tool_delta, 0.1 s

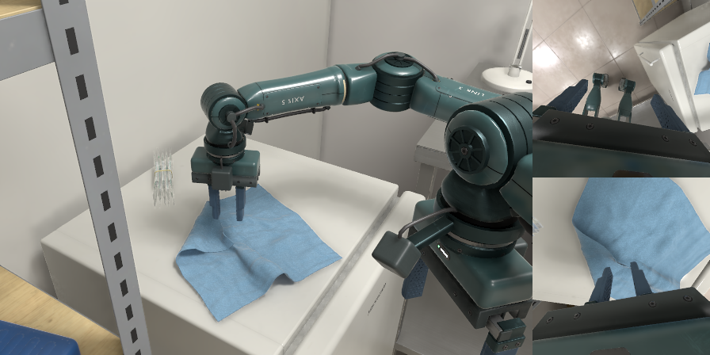R -66 542 721, 0 100 1, 99 0 -13, 32. L 171 381 319, 0 100 0, -25 0 97, 110. Camera 614, 0 54 84, 100 0 0

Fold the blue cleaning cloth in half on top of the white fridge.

R500500500500500548500 L500500500
